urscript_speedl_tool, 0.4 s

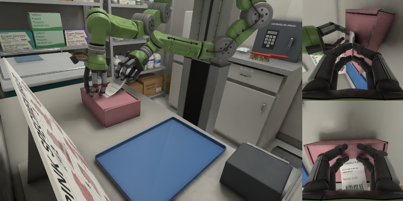R -208 311 659, -12 99 -9, -61 0 79, 21, tips 19 -18 147, 18 18 147, -18 17 147, -18 -18 147. L -112 280 738, -58 54 -61, 37 84 38, 0, tips 18 5 145, 18 -6 146, -18 -6 146, -18 4 145. Base. Camera 1279, 2 46 89, 100 -5 0

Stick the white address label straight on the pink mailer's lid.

speedl(in_tool([0.000, 0.001, 0.000, 0.00, 0.00, 0.00]), a=5) # right
rq_move(213) # right
set_thumb([0.000, 0.000, 0.000]) # right
set_index([0.000, 0.000, 0.000]) # right
set_middle([0.000, 0.003, 0.001]) # right
set_ring([0.000, 0.000, 0.000]) # right
speedl(in_tool([-0.001, -0.037, -0.028, 0.25, 0.00, 0.00]), a=5) # left
rq_move(255) # left
set_thumb([0.000, 0.000, 0.000]) # left
set_index([0.000, 0.000, 0.000]) # left
set_middle([0.000, 0.000, 0.000]) # left
set_ring([0.000, 0.000, 0.000]) # left
set_base([0.000, 0.000, 0.000])
